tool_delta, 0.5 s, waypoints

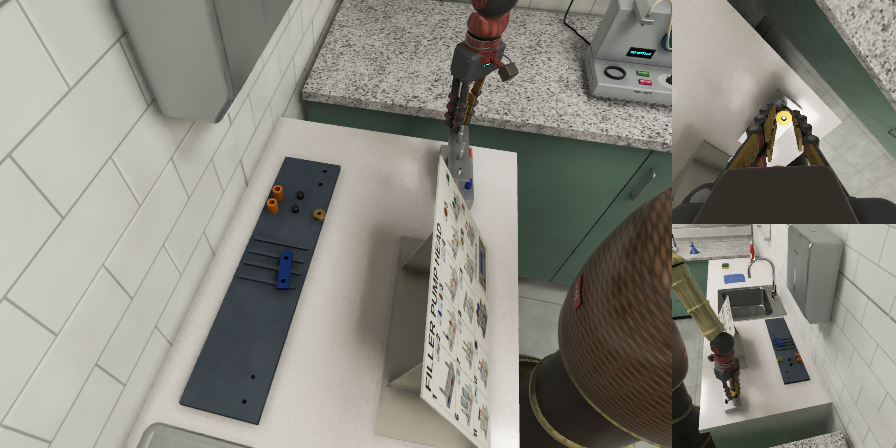R 271 649 765, 0 100 -1, 84 0 54, 25. Base. Camera 779, -1 81 59, 100 1 0

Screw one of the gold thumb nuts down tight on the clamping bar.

R500501499500500525492 B500500500
